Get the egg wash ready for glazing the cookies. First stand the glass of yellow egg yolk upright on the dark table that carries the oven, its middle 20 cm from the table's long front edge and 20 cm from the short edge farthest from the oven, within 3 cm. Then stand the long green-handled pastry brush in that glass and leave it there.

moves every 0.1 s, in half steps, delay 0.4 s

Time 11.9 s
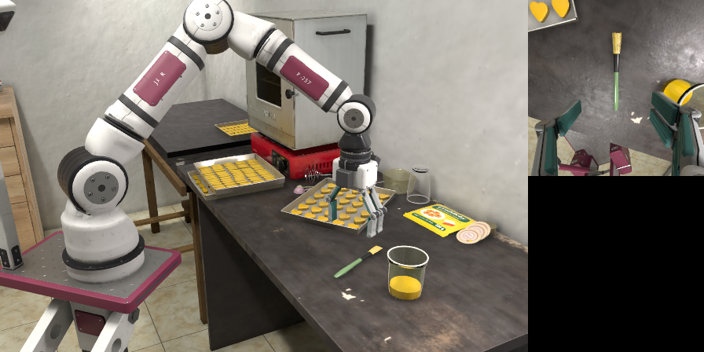C521 R545628505500600500572500431089e472521525

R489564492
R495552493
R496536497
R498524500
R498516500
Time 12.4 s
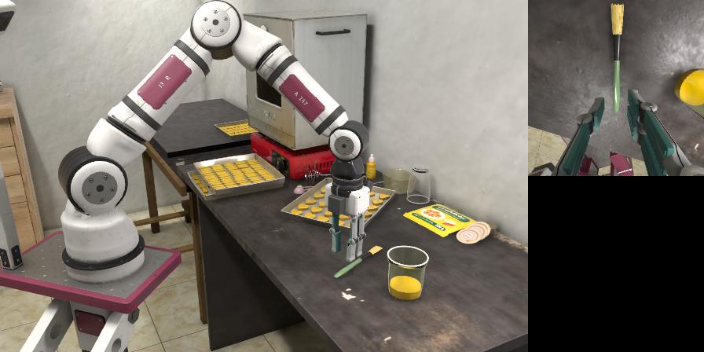C521 R540642500500600500572500430034e475524524

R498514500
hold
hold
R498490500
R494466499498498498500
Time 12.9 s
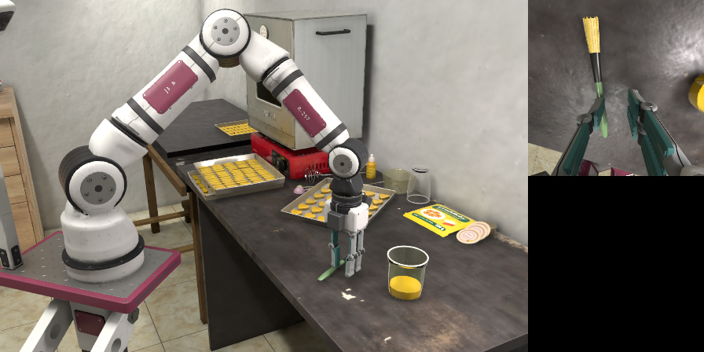C521 R540649500499600501572501430034e480529524

R475450493498494498500
R455452489498490498500
R455466489500490498500
R467480491500492500500
R482490496
